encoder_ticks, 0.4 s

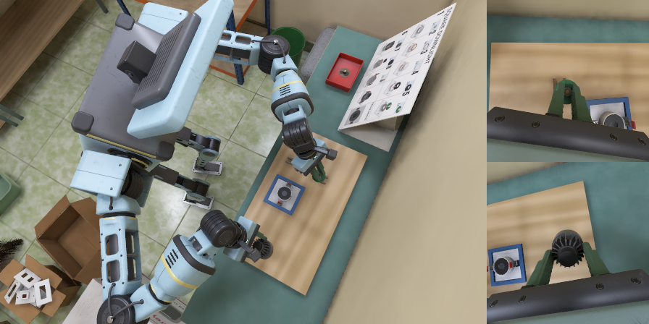R joints 121 72 -81 132 -111 86 -107, 483 -329 117, 46 -8 -88, -23 -97 -3, 50. L joints 113 9 -78 82 -122 75 42, 628 -59 82, 46 -26 -85, -50 -86 -1, 13. Torso joints 330. Base. Camera 530 -347 1025, -16 28 -95, 97 22 -10
3424,2870,1130,3547,782,3029,825,50,3335,2148,1161,2980,662,2904,2526,13,330,0,0,2048

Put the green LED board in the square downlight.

3423,2871,1129,3547,780,3028,826,40,3345,2119,1149,3070,689,2919,2525,0,331,0,0,2048
